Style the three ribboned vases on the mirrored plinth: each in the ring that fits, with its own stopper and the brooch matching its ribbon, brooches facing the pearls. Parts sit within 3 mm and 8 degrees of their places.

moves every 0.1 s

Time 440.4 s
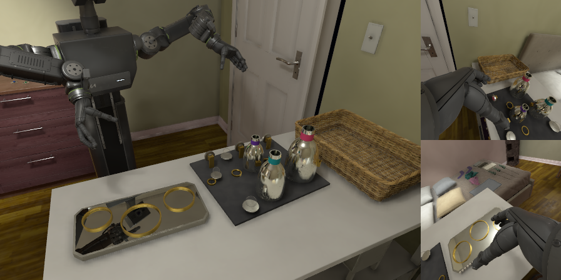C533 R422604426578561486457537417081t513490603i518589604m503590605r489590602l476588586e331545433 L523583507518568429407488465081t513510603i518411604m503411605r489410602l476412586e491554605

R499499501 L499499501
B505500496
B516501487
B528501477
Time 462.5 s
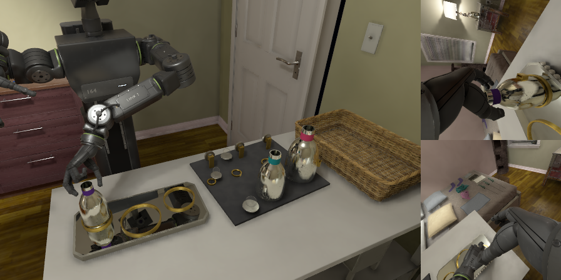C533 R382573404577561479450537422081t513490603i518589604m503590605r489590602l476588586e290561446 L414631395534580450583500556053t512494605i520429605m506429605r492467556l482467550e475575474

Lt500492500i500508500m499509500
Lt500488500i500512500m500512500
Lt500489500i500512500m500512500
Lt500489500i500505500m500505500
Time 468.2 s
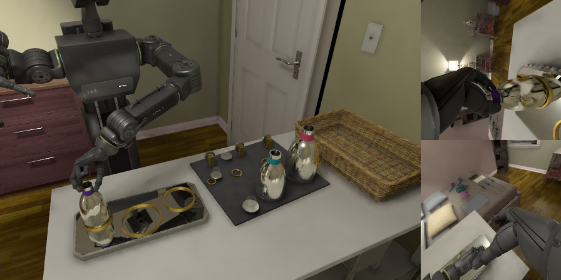C533 R382573404577561479450537422081t513490603i518589604m503590605r489590602l476588586e290561446 L415632395499579439600500498028t511482604i519442605m505441605r491464547l482465543e482581478

L501493506t501507500i500491500m500492500r500500502l500500502e502492500
L502486511501500500500t501512500i500486500m500487500r500501503l500501503
L506478518501499500500t501516500i500483500m500484500r500502506l500501505
L513473524501498500500t501518500i500483500m500483500
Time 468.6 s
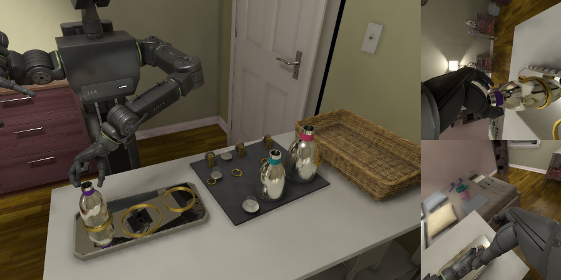C533 R382573404577561480450537422081t513490603i518589604m503590605r489590602l476588586e290562446 L415628398499579439600500499053t512494605i519428605m505428606r491465550l482466546e484577479

L528472528500497500500i500490501m501488500r500500503
L542474531500496500500i500493500r500500502l501500501e537478533
L553477531500495500500r500500502l501500501e539483538
L559481530501494500500e539489543
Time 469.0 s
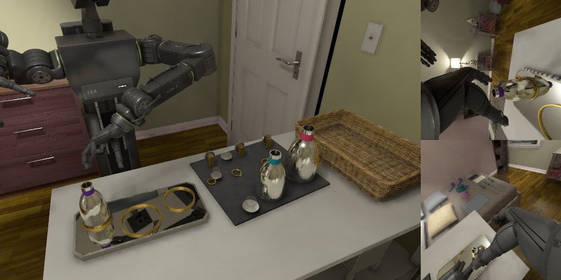C533 R382573404577561479450537421081t513490603i518589604m503590605r489590602l476588586e290561446 L427619407502579439600500503078t513506604i520416606m506416606r491466554l482467549e496569490

L561485528501494500500r500500501l500500501e536496545
L563487526501493500500e532501545
L564490523501493500500l500501501e529504546
L566494521500492500500e525506545
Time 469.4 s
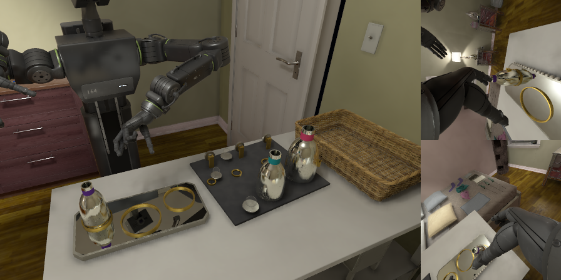C533 R382573404577561479450537421081t513490603i518589604m503590605r489590602l476588586e290562446 L449614416507580440599500511079t513506604i520415605m506416606r491466555l482467550e508568505

L567498518500492500500e521510542
L568501516500491500500e517510539
L568503513501491500500e513510534
L567504512501491499500e510509530
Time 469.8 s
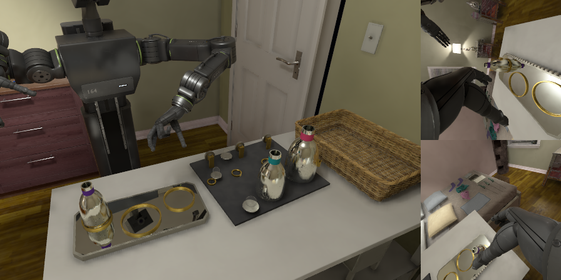C533 R382573404577561479450537421081t513490603i518589604m503590605r489590602l476588586e290562446 L472614421512580441598500521079t513507604i520415605m506416606r491466555l482467550e514571520

L567503511500490499500e508509527
L567502511500490499500e506507523
L567502511500489500500e505507521
L568501510500489500500e503505517
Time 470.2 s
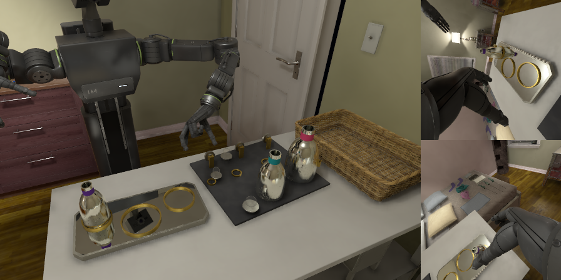C533 R382573404577561479450537421081t513490603i518589604m503590605r489590602l476588586e290562446 L495615425519580443595500532079t513507604i520415605m506416606r491466555l482467550e517574529

L568501510500489500500
L567500510500489500500
L567500511500489499500
L565500511500489499500
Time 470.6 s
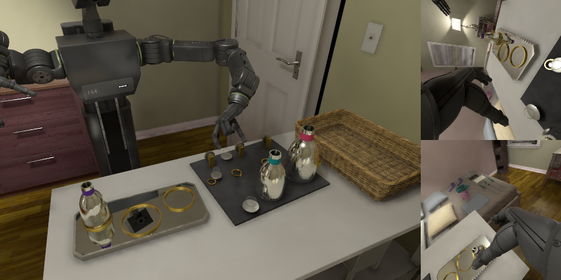C533 R382573404577561479450537421081t513490603i518589604m503590605r489590602l476588586e290562446 L519615428526580446590501544079t513507604i520415605m506416606r491466555l482467550e517576533

L562500510500490499500e500503496
L556500508500491499500e500500492
L546501506500493499500
L535502505500495499500
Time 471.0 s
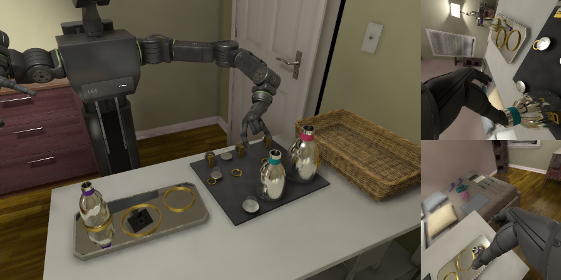C533 R382573404577561479450537421081t513490603i518589604m503590605r489590602l476588586e290561446 L539616431532580449585500553079t513507604i520415605m506416606r491466555l482467550e517577531

L523502502500497500500
L514503500500498500500
L506502499
hold
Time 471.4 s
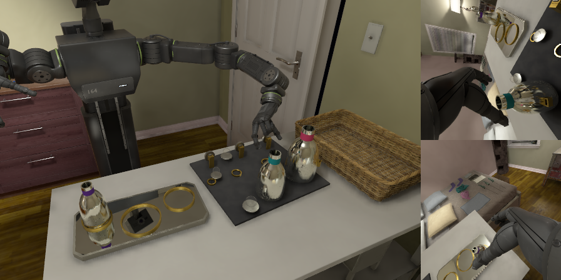C533 R382573404577561479450537422081t513490603i518589604m503590605r489590602l476588586e290561446 L546617431533580450583501555079t513507604i520415605m506416606r491466555l482467550e517578528

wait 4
L499500500
hold
hold
hold
L501505497t500497500i500502500m500502500
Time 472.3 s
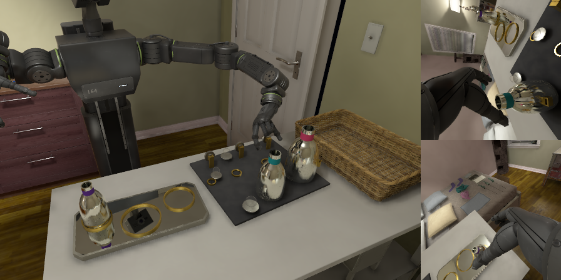C533 R382573404577561479450537422081t513490603i518589604m503590605r489590602l476588586e290561446 L546617431533580450583500556079t513507604i520415605m506416606r491466555l482467550e517578528

L503512493500499499500t500491500i500508500m500508500
L506519489t500488500i500511500m500511500
L507521487t500489500i500510500m500511500
L507519489t500498500i501500500m500501500
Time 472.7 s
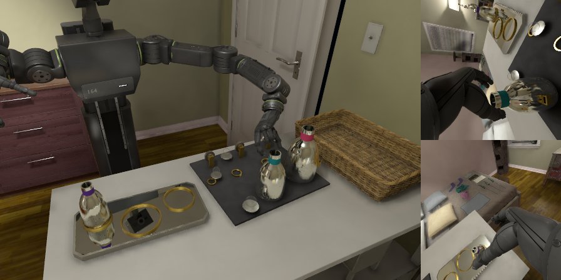C533 R382573404577561479450537422081t513490603i518589604m503590605r489590602l476588586e290561446 L548623427534580450583500556056t513495605i519426606m506426606r491466555l482467550e515581523

L505514492t500492500i500503500m500504499r500500499l501500499
L503508496t500498500m500502500r500500501l501500500
L501503499500500500500t500496500i500501500m500503500r501500500
Lt500501500i500500499r500500501
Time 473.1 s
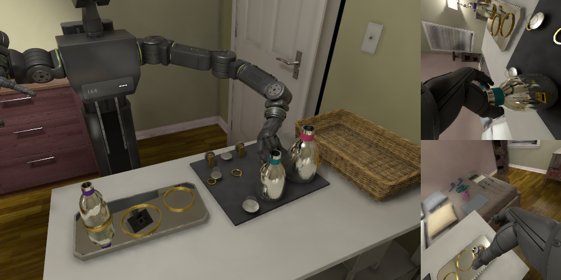C533 R382573404577561479450537422081t513490603i518589604m503590605r489590602l476588586e290561446 L550627425534580450583500556049t513491605i520428606m506429605r492466555l482467550e514583518

L499499501i500501500
Li500502500
hold
Lt500495500i500505500m500506500
Lt500490500i500510500m500511500
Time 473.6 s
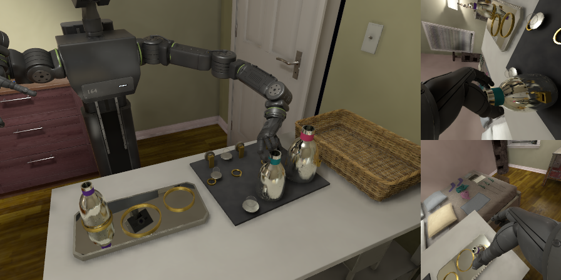C533 R382573404577561479450537422081t513490603i518589604m503590605r489590602l476588586e290561446 L550627425534580450583500556044t513489605i520432606m506433605r492466556l483467550e513583518

Lt500489500i500512500m500511500
Lt500497499i500502499m500502499
Lt500492498i500502499m500504498r500500498l500500499
Lt501485496i499505498m499507497l500500498
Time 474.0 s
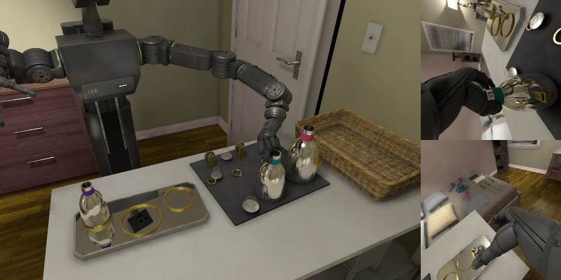C533 R382573404577561479450537422081t513490603i518589604m503590605r489590602l476588586e290561446 L550627425534580450583500556032t513482604i520438605m506438605r492466555l482467550e513583518

Lt501483496i499508499m499509498r500500497
Li499508499m499510498l501500498
L499496501i499509499r500500498l501500498
L499492501t501484496m500510497r500500498
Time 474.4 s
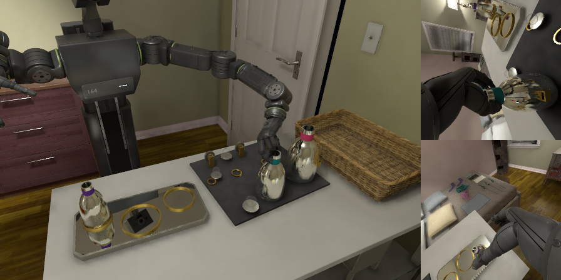C533 R382573404577561479450537422081t513490603i518589604m503590605r489590602l476588586e290561446 L550627425534580450583500556030t514482604i519440605m505439605r492466552l483467547e513583518

L499486501r500500498l500500498
L499479501
L499477501t499483496r500500498l500500498
L499478501
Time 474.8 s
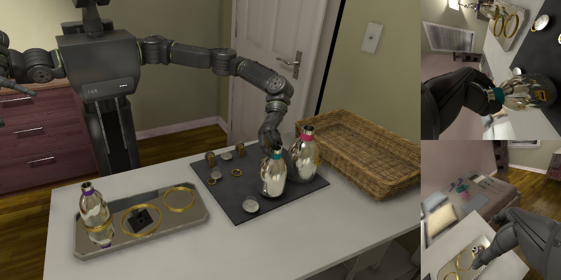C533 R382573404577561479450537421081t513490603i518589604m503590605r489590602l476588586e290561446 L550621425534580450583500556030t514482604i519440605m505439605r492467550l482467545e514581518

L499485502
Lm500509497r500499498l500499499
L499496501
hold
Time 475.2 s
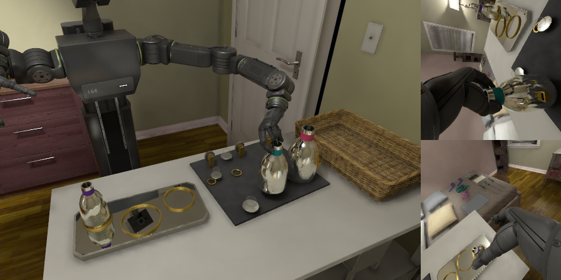C533 R382573404577561479450537422081t513490603i518589604m503590605r489590602l476588586e290561446 L550618425534580450583500556030t513482604i519440605m505439605r492466548l482466544e514579519

hold
hold
L498497501
L497495501
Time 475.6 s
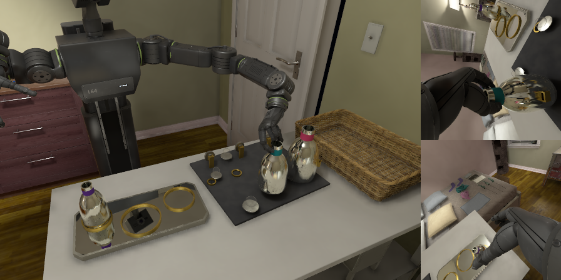C533 R382573404577561479450537422081t513490603i518589604m503590605r489590602l476588586e290561446 L550618424534580450583500556030t513482604i519440605m505439605r492466548l482466544e514579518

L493491500500499500500e501492504
L488487499500497500500
L479482496500495500500
L470478494500493500500
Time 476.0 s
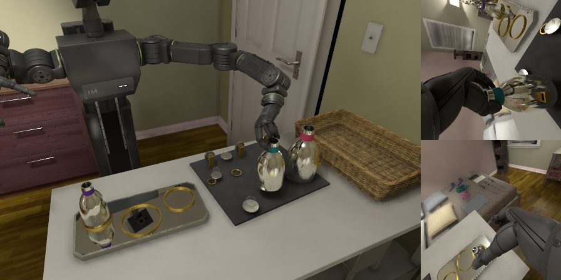C533 R382573404577561479450537421081t513490603i518589604m503590605r489590602l476588586e290562446 L545614423536580452581499559030t513482604i519440605m505439605r492466548l482466544e515576521

L460477492500491500500
L451479491499489500500
L444485491499488500500t499484496r500499499l500499499e501477509
L439492491499487500500e498473503
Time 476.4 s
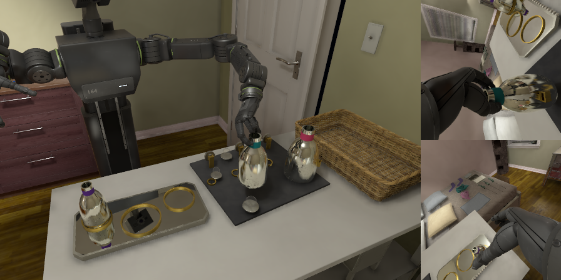C533 R382573404577561479450537422081t513490603i518589604m503590605r489590602l476588586e290561446 L529608420543580457572499570030t513482604i519440605m505439605r492465547l482466543e516570526

L436500493500485501500
L434507494500484501500
L433511495500484501500
L434511495500484501500
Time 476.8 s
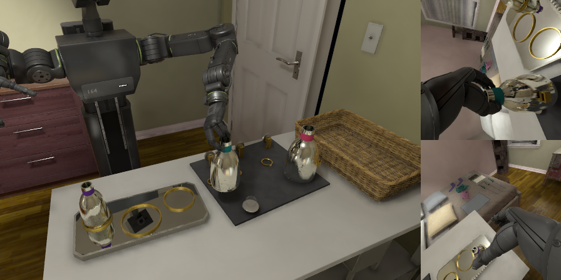C533 R382573404577561479450537422081t513490603i518589604m503590605r489590602l476588586e290561446 L507611418550580466558498582030t513482604i519440605m505439605r492465547l482465543e514560524

L435509494499483501500
L437507494499484501500
L441505494499485500500
L447504494499487500500e481499461
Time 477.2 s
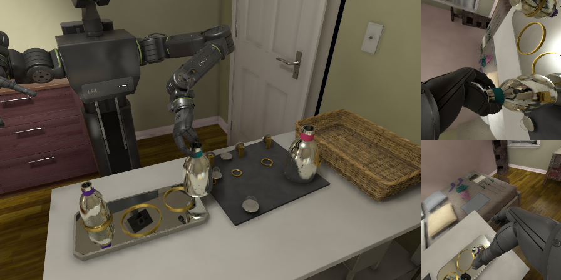C533 R382573404577561479450537422081t513490603i518589604m503590605r489590602l476588586e290561446 L486614416555580476542499591030t513482604i519440605m505439605r492465547l482465543e510560512

L456505496499490500500e481500465
L465506497499492500500e484501472
L476509499500495500500e488502480
L485511500500497500500
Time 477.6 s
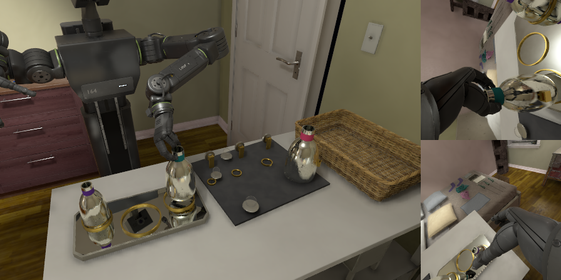C533 R382573404577561479450537422081t513490603i518589604m503590605r489590602l476588586e290561446 L475617414557580480533499594030t513482604i519440605m505439605r492465547l482465543e504560502

L493512501
L497511501500499500500
L499509502
L500506502
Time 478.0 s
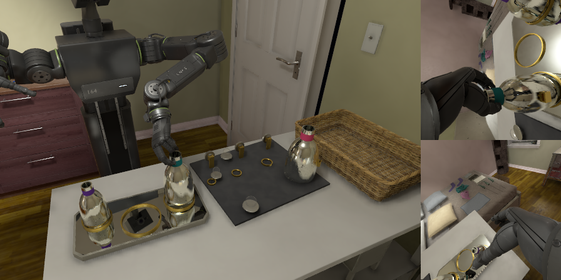C533 R382573404577561479450537422081t513490603i518589604m503590605r489590602l476588586e290562446 L473621414557580481532499595030t513482604i519440605m505439605r492465547l482465543e503562500

hold
L500501501
hold
hold
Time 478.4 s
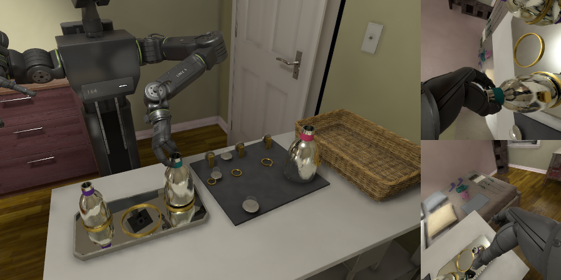C533 R382573404577561479450537422081t513490603i518589604m503590605r489590602l476588586e290562446 L473622414557580481532499595030t513482604i519440605m505439605r492465547l482465543e503563499

hold
L500498502
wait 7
L501499502
hold
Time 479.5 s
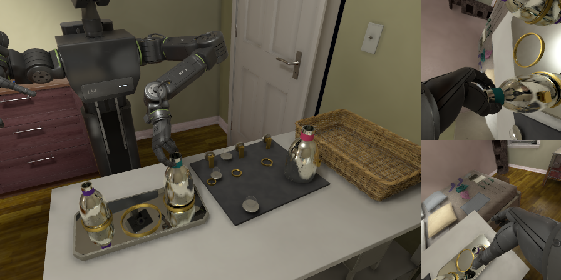C533 R382573404577561479450537422081t513490603i518589604m503590605r489590602l476588586e290562446 L473621414557580481532499595030t513482604i519440605m505439605r492465547l482465543e503563500

hold
hold
hold
L500500502
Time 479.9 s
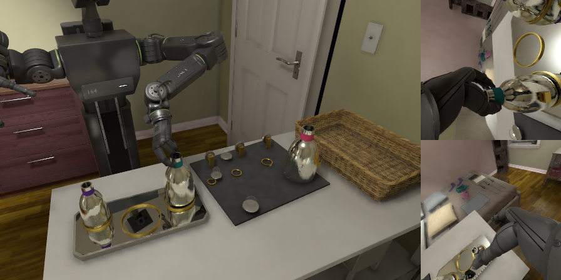C533 R382573404577561479450537422081t513490603i518589604m503590605r489590602l476588586e290562446 L474622415557580481532499595030t513482604i519440605m505439605r492465547l482465543e503563500

L500501502
L500502502
L500502502499501500500
L499503502
